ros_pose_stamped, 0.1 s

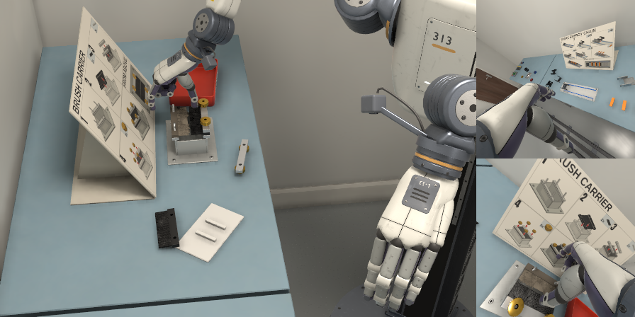R 183 -626 978, 0 0 -100, 61 -79 0, 58, tips 15 -4 124, 15 95 124, 6 44 75, -10 40 66, -21 39 60. L 629 68 1285, 0 0 -100, -100 0 0, 96, tips 15 12 123, 21 -106 124, 4 -106 125, -13 -107 122, -28 -104 102. Camera 1237 217 1998, -63 -40 -66, -52 85 -1
right_pose: {position: {x: 0.1833, y: -0.6259, z: 0.9775}, orientation: {x: 0.946, y: 0.325, z: 0.000, w: 0.001}}
right_gripper: {position: 0.0582}
right_thumb: {thumb_x: 0.0149, thumb_y: -0.0038, thumb_z: 0.1242}
right_index: {index_x: 0.0149, index_y: 0.0949, index_z: 0.1245}
right_middle: {middle_x: 0.0061, middle_y: 0.0437, middle_z: 0.0746}
right_ring: {ring_x: -0.0097, ring_y: 0.0405, ring_z: 0.0657}
right_little: {little_x: -0.0210, little_y: 0.0388, little_z: 0.0598}
left_pose: {position: {x: 0.6294, y: 0.0684, z: 1.2848}, orientation: {x: 0.708, y: -0.707, z: 0.000, w: 0.000}}
left_gripper: {position: 0.0960}
left_thumb: {thumb_x: 0.0151, thumb_y: 0.0120, thumb_z: 0.1231}
left_index: {index_x: 0.0211, index_y: -0.1057, index_z: 0.1242}
left_middle: {middle_x: 0.0040, middle_y: -0.1062, middle_z: 0.1253}
left_ring: {ring_x: -0.0125, ring_y: -0.1069, ring_z: 0.1215}
left_little: {little_x: -0.0281, little_y: -0.1044, little_z: 0.1022}

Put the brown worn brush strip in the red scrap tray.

right_pose: {position: {x: 0.1838, y: -0.6272, z: 0.9655}, orientation: {x: 0.946, y: 0.325, z: 0.000, w: 0.001}}
right_gripper: {position: 0.0404}
right_thumb: {thumb_x: 0.0149, thumb_y: 0.0082, thumb_z: 0.1172}
right_index: {index_x: 0.0149, index_y: 0.0799, index_z: 0.1095}
right_ring: {ring_x: -0.0097, ring_y: 0.0406, ring_z: 0.0657}
right_little: {little_x: -0.0208, little_y: 0.0388, little_z: 0.0598}
left_pose: {position: {x: 0.6294, y: 0.0679, z: 1.2848}, orientation: {x: 0.708, y: -0.706, z: 0.000, w: 0.000}}
